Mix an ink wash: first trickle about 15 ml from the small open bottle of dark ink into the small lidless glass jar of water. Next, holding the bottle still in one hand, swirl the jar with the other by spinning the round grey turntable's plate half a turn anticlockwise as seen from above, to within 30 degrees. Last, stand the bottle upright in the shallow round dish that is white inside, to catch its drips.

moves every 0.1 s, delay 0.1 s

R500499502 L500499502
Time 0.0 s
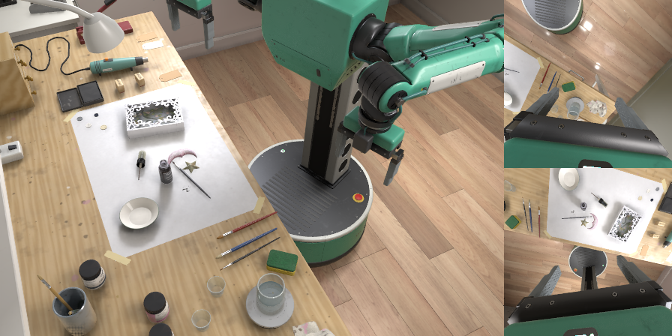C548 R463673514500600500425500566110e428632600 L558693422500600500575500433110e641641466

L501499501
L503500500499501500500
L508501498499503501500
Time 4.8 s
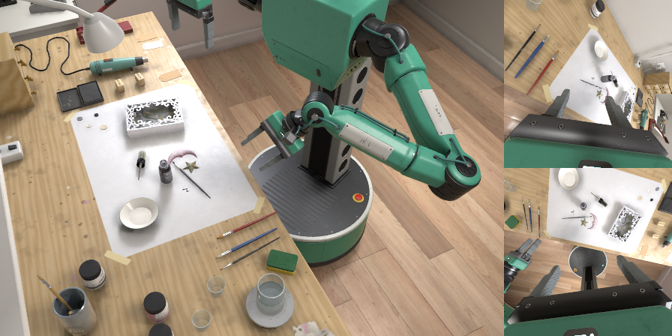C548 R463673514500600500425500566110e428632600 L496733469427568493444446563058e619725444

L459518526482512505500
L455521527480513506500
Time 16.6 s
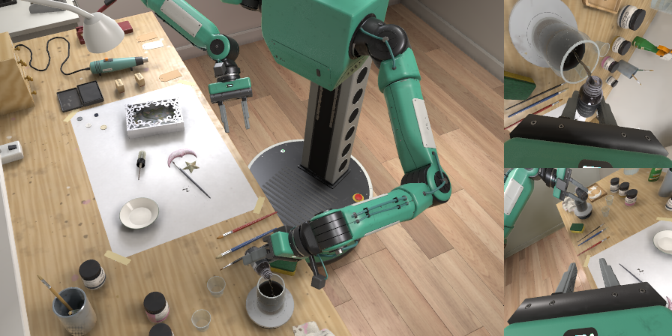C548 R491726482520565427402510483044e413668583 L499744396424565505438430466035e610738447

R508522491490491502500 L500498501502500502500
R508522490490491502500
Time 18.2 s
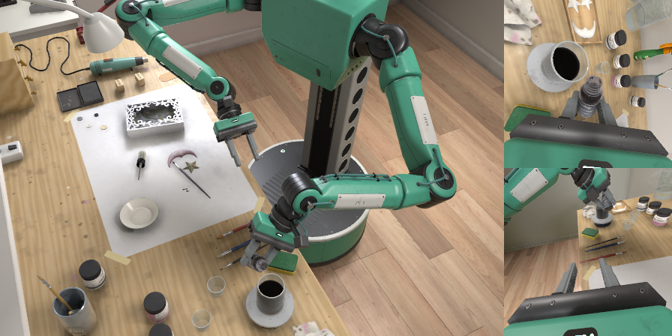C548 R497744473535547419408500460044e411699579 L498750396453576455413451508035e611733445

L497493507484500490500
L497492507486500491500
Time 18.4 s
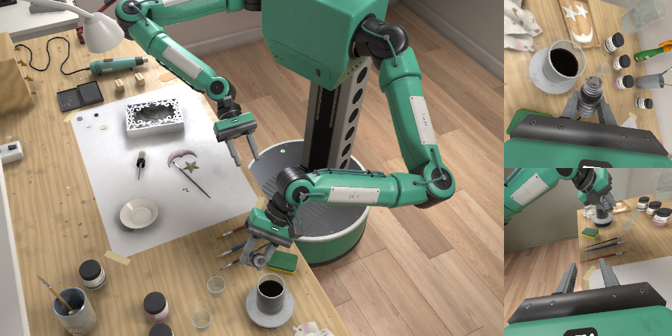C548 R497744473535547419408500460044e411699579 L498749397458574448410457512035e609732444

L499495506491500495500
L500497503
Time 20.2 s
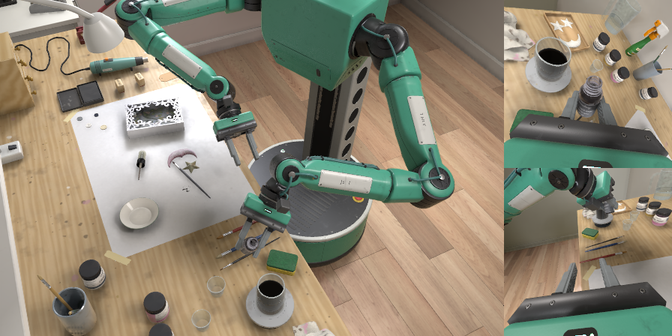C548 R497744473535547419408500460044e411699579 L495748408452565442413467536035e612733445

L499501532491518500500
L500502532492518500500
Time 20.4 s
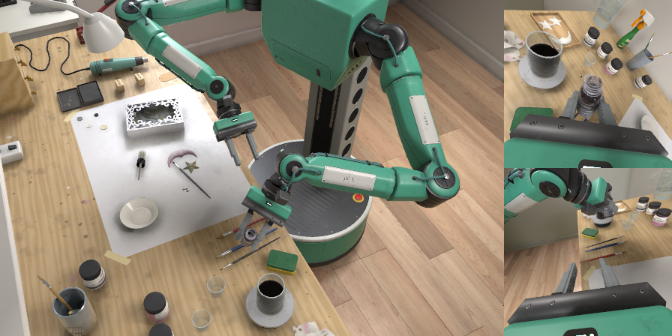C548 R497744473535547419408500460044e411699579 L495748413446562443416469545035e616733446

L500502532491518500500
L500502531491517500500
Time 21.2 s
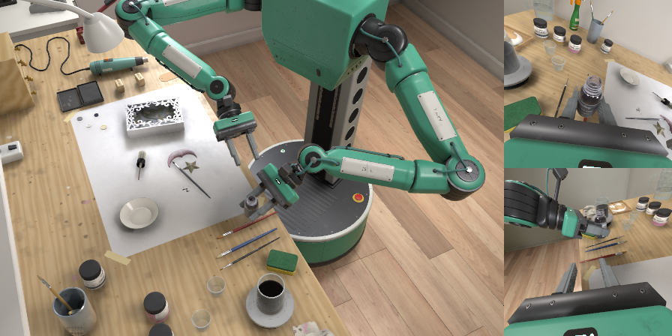C548 R497744473535547419408500460044e411699579 L496751439422550463451486586035e632730450

L503507535491517500500
L503507535492516500500
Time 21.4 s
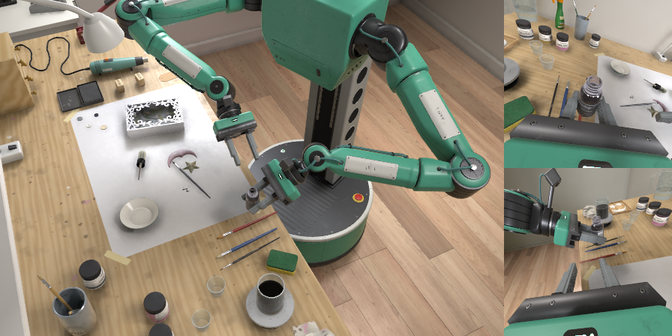C548 R497744473535547419408500460044e411699579 L496753446417547469462493592035e634729450

L503507532494512500500
L502507529496508500500
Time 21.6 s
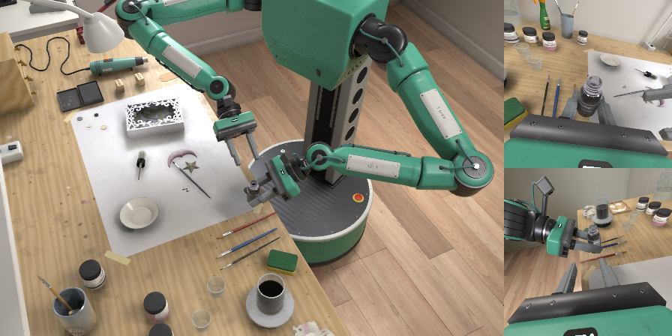C548 R497744473535547419408500460044e411699579 L497755453415546476472498596035e636729451

L501506525
L502506520
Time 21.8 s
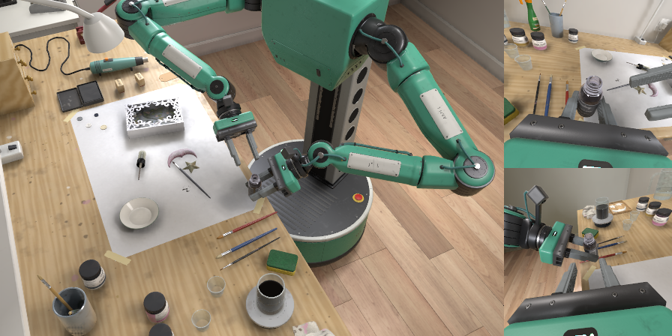C548 R497744473535547419408500460044e411699579 L497756458413545479476500597035e636730452

L501503512
hold
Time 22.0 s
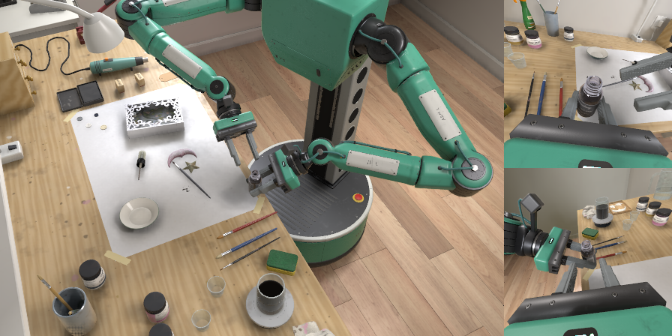C548 R497744473535547419408500460044e411699579 L498758462413546479477500597035e636732452

hold
hold
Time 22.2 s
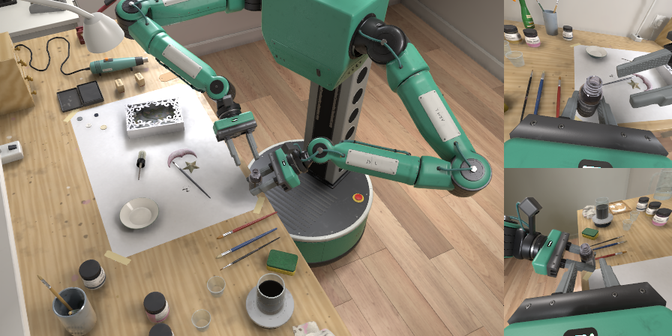C548 R497744473535547419408500460044e411699579 L498758462413546479477500597035e636732452

R503499496
R506498490
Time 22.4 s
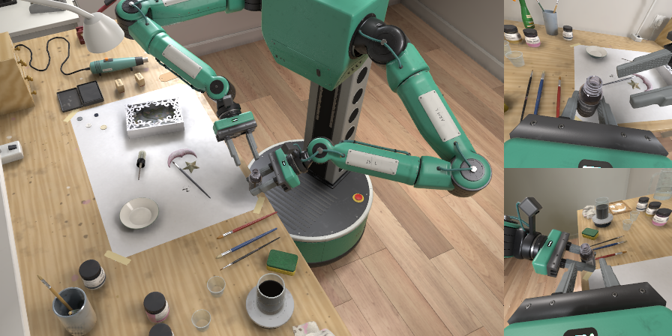C548 R497744473535547419408500460044e411699578 L498758462413546479477500597035e636732452

R508498484
R508498481
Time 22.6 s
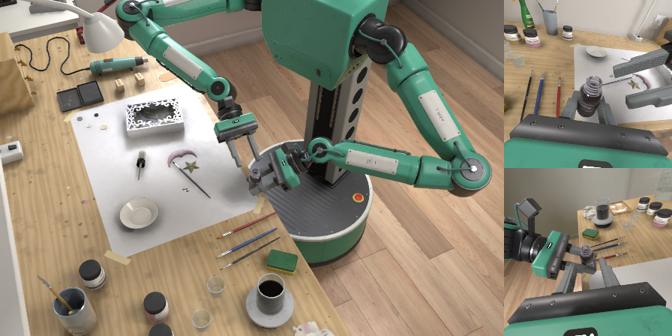C548 R499744469535547419408500460044e413698575 L498758462413546479477500597035e636732452

R509498483
R507498486
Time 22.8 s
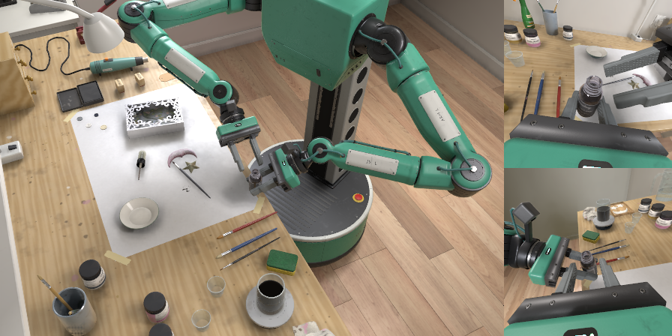C548 R500744466535547419408500460044e415698571 L498758462413546479477500597035e636732452

R505498488
R505498490
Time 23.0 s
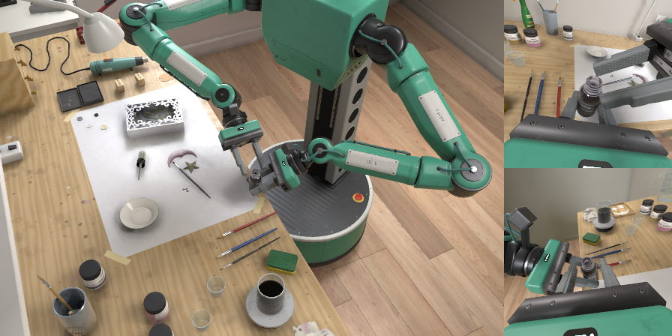C548 R502743462535547419408500460044e416698569 L498758462413546479477500597035e636732452

hold
hold
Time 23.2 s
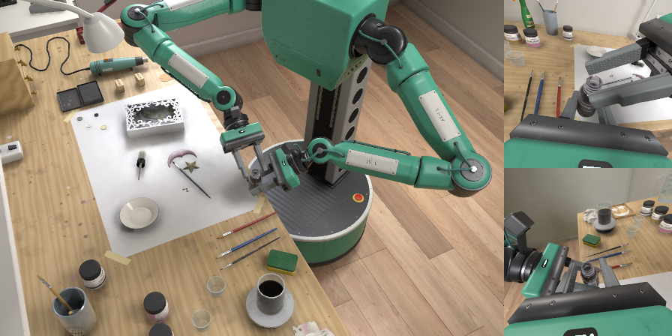C548 R503743460535547419408500460044e417698567 L498758462413546479477500597035e636732452

hold
R500499501500500500497
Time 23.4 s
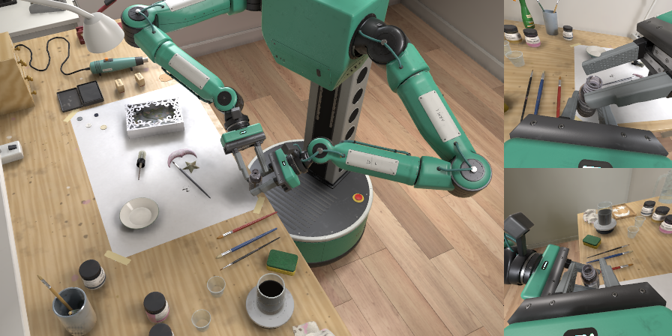C548 R503743461535547419408500460044e417698567 L498758462413546479477500597035e636732452

hold
R500499501500500501497
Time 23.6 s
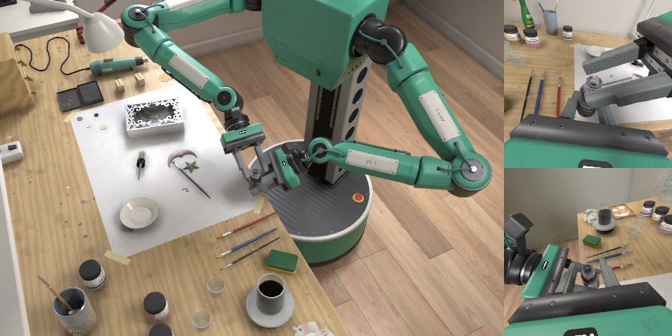C548 R503743460535547419408500460041e417697567 L498758462413546479477500597035e636732452

hold
R500499502500500500497
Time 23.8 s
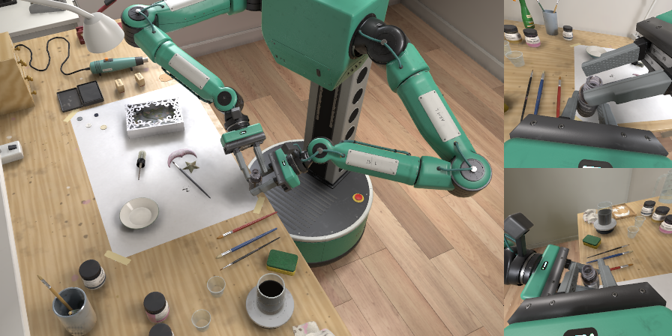C548 R503743460535547419408500460038e417697567 L498758462413546479477500597035e636732452

hold
R500499501500500500497
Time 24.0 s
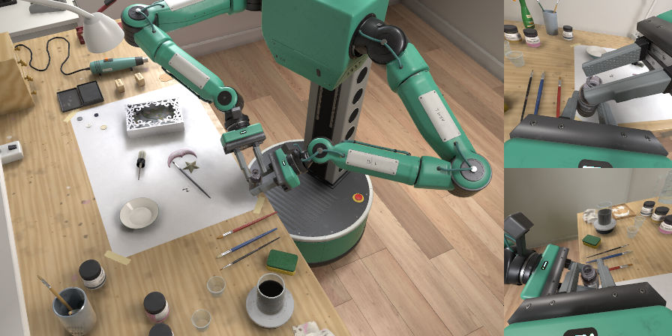C548 R503743460535547419408500460035e417697567 L498758462413546479477500597035e636732452

hold
R500499501499500500497
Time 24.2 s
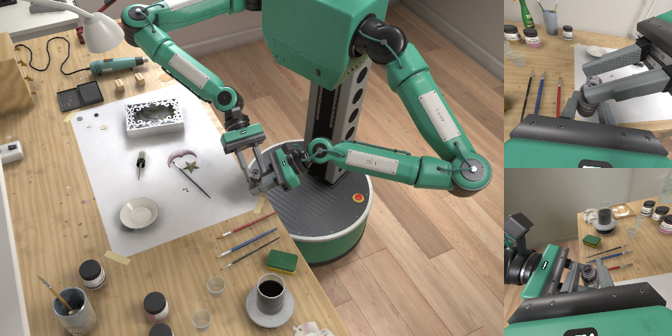C548 R503743460535547419408500460032e417697567 L498758462413546479477500597035e636732452

R500499502
R500499502500500500497
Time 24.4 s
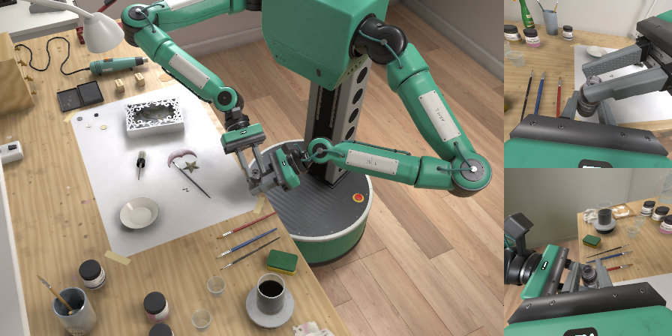C548 R503743460535547419408500460029e417698567 L498758462413546479477500597035e636732452

hold
R500499501500500500497
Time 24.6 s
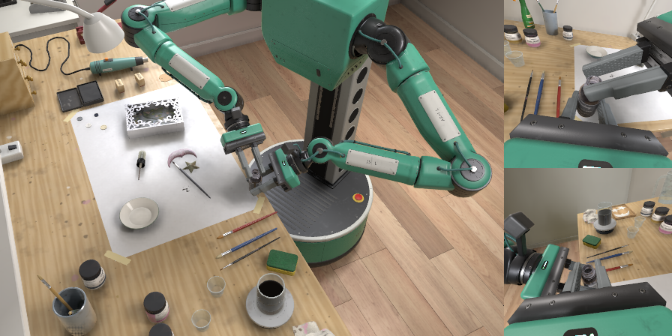C548 R503743460535547419408500460026e417697567 L498758462413546479477500597035e636732452

hold
R500499502500500500497
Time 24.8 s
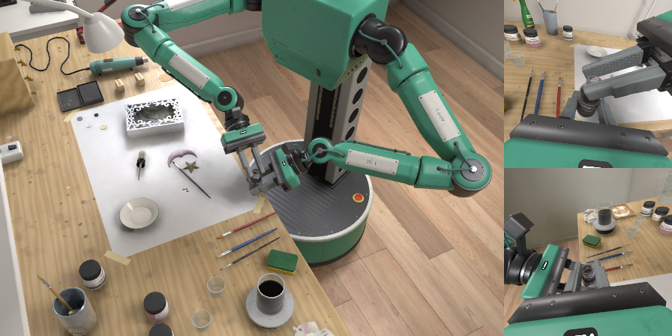C548 R503743460535547419408500460023e417697567 L498758462413546479477500597035e636732452

hold
R500499501500500500497
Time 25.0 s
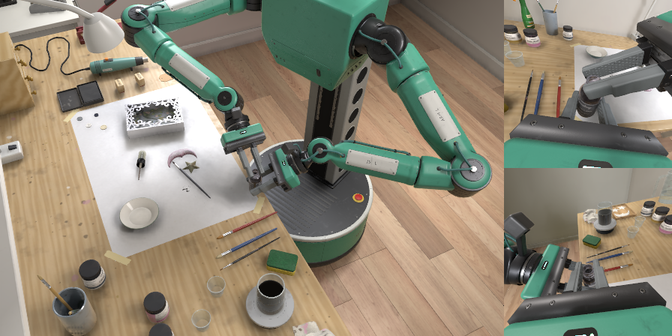C548 R503743460535547419408500460020e417697567 L498758462413546479477500597035e636732452

hold
hold
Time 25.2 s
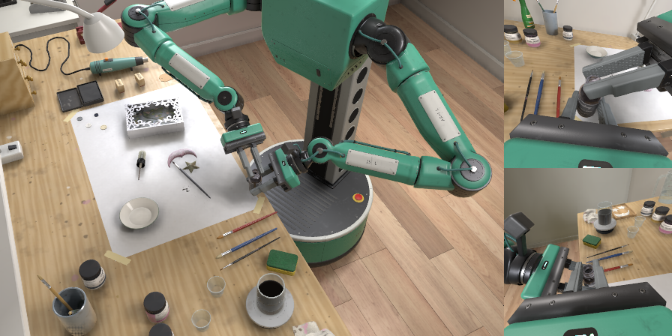C548 R503743460535547419408500460019e417697567 L498758462414546479476500597035e636732452

hold
L500499502500500500523
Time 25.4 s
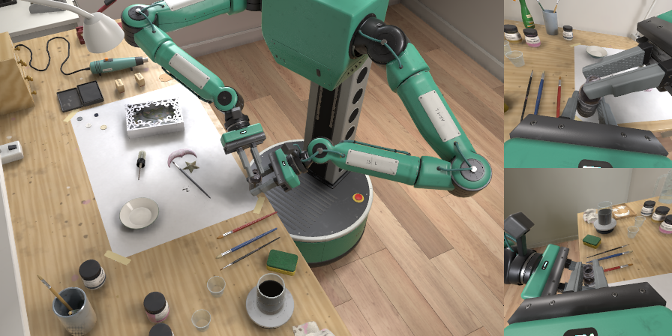C548 R503743460535547419408500460019e417697567 L498758462414546479476500597035e636732452

hold
hold
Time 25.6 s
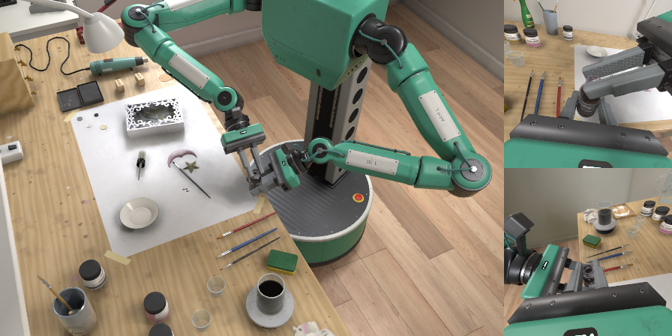C548 R503743460535547419408500460019e417697567 L498758462413546479477500597057e636732452

hold
R500499502
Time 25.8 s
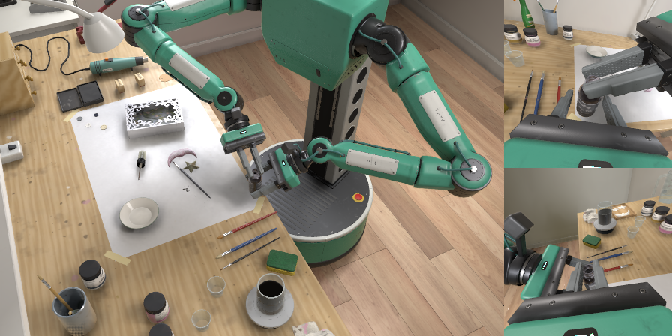C548 R503743460535547419408500460019e417697567 L498758462413546479477500597058e636732452

hold
L504497502
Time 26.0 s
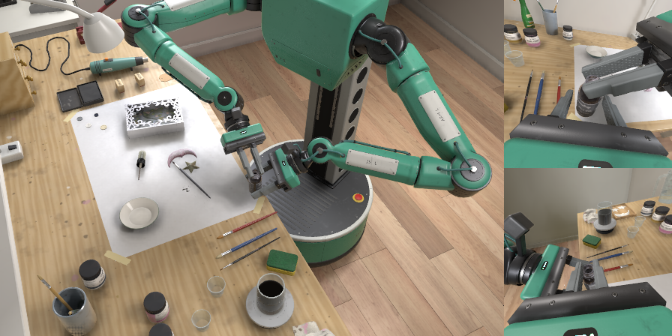C548 R503743460535547419408500460019e417697567 L498758462413546479477500597058e636732452

L511494503
L521489503
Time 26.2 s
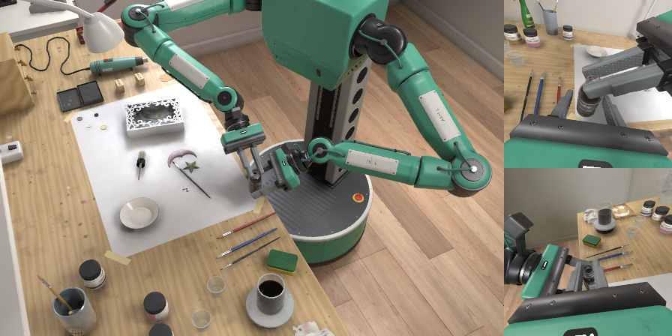C548 R503743460535547419408500460019e417697567 L500757463414546479477500597058e638730452

L531486500
R496498502500501500500 L538486491502499499500
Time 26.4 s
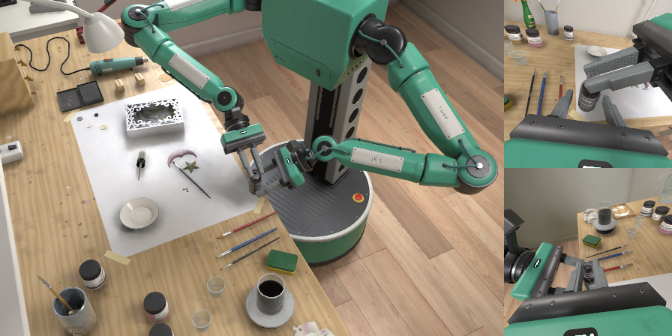C548 R503743460535547419408500460019e417697567 L504755463414546479476500597058e644725454

R489497502500502500500 L541489479506496497500
R478495501500504500500 L539493470510493495497
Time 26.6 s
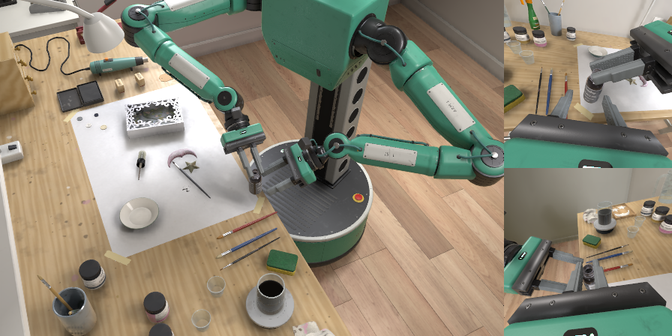C548 R501743461534547419408500462019e416697568 L515752458415548479474496597058e653716457

R468494501500505500500 L534496465512491494500
R459493502499507500500 L530499463513489493497
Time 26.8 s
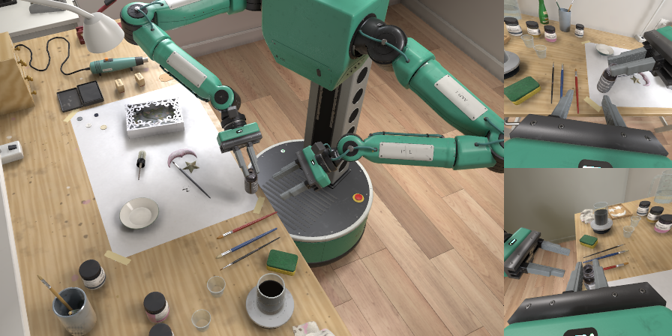C548 R497742460532547418407500464019e415696571 L520751453417552479470491595055e659708460

R455493502499509500500 L527500462514489492500
R452493503500510500500 L525501462514489492497
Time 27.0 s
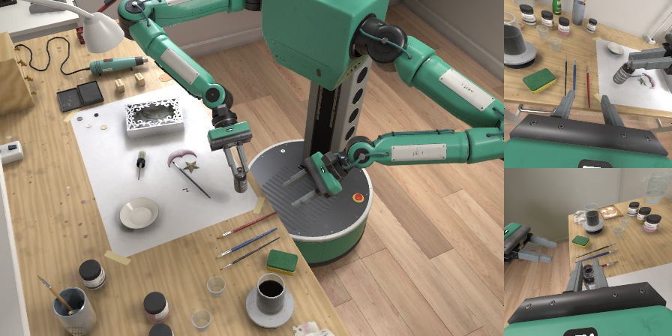C548 R485741461526547415404500471019e412695576 L528751443423560478460482590052e662704462

R451494502500510500500 L522501462514489493500
R451495502500510500500e492493521 L520502463514489493497e500500500
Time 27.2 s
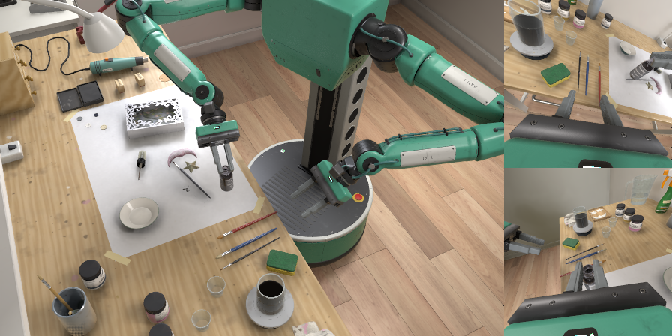C548 R478740461521547414403500476019e410694581 L531752437427565478454477586049e663702463

R450497502500510500500e493494519 L518502463514490493500e495503496
R451497503500510500500 L516503463514490492497
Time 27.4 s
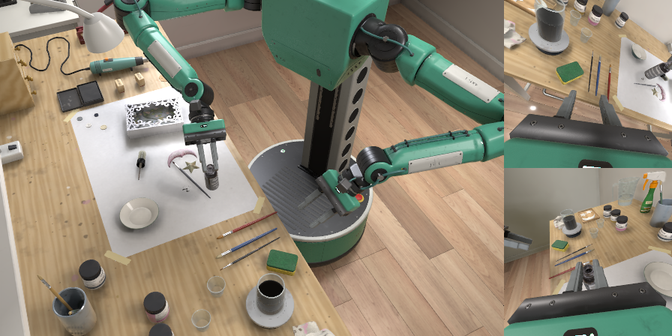C548 R468739461515547413401500483019e408693586 L536752429432570480446471579046e662702462

R451499503500510500500 L514502463514489492500
R451501503500510500500 L512502463514489492497
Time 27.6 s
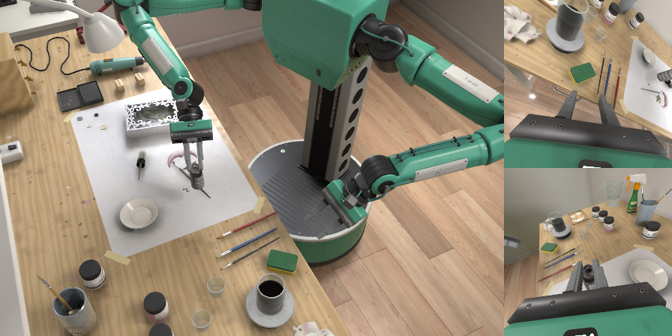C548 R457739461509547412401500490019e407693590 L539753420437576483439466572043e660704460

R451504503500509500500 L511502462514489493500
R454506503500507500500 L508503462513490493497
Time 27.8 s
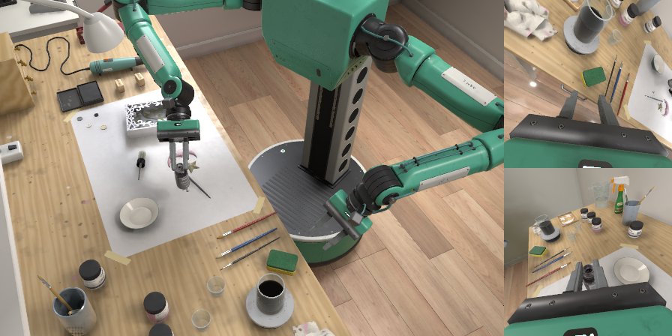C548 R444740462502547412400500498019e406693593 L542754410444582487430462560040e657706458

R459508503 L506504462513489493500
R467510503500502501500 L503504461514489492497
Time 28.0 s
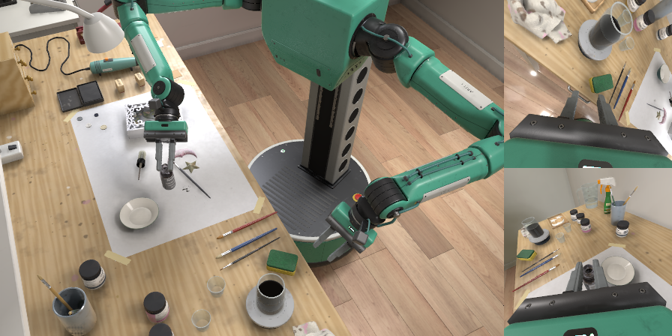C548 R438741462499547412400500501019e405693596 L543755404448585491426460554037e651709454

R476509502 L501505460514489492500e460513478
R486507501500500500500 L496505460513490492497e455510478
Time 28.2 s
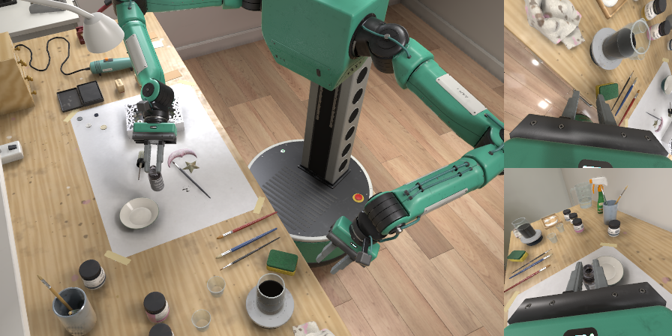C548 R431743462498547412400500502019e405694597 L543756396453588496420459543034e644712450

L491506460513490493500
R499499502 L486508463512490493497
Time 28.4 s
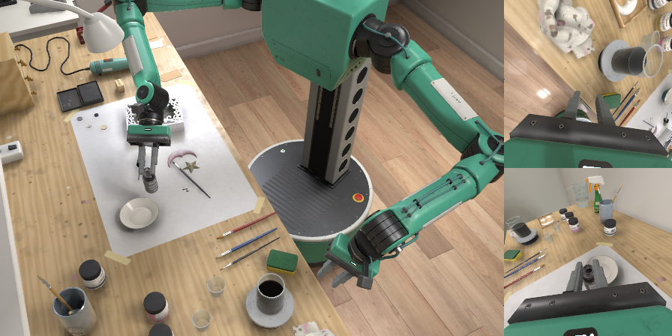C548 R428745462498547412400500502019e405694597 L542757387458591502415460533031e634714446

L480510467511490493500
L477510475509492494497
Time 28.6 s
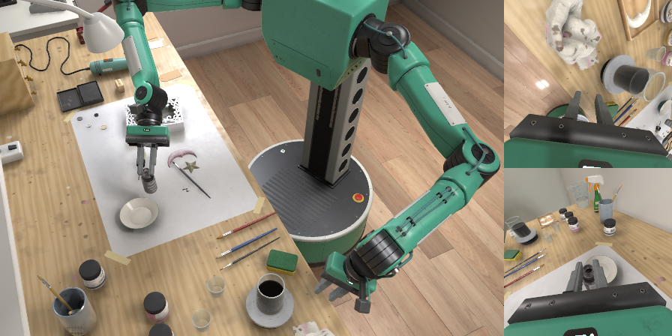C548 R428745462498547412400500502019e405694597 L539759379462592508411461523028e621715442

L477509485506494496500
L479508492503497497497
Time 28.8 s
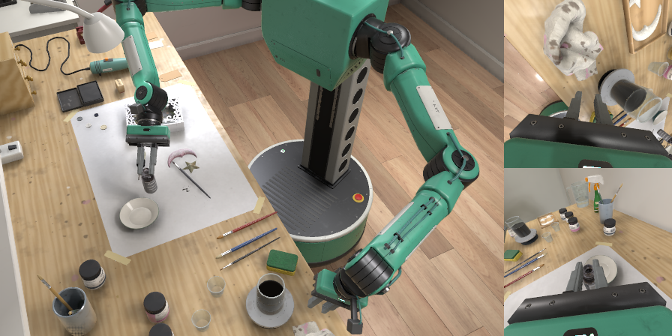C548 R428745462498547412400500502019e405694597 L534762374465593513408463516025e611716440

L482506497
L483506501499500500497
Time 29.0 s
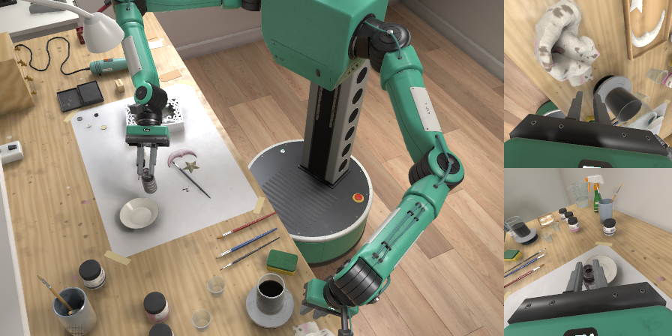C548 R429744462498547412400500502019e405694597 L529764372466593514407464513022e605716439

L485505505
L489504505499499500497
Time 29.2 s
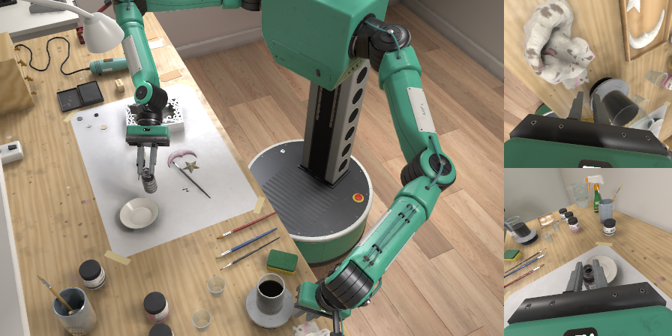C548 R428744462498547412400500502019e405694598 L526765373466593514408464514019e603717439

L494501504
L498499502500500500497
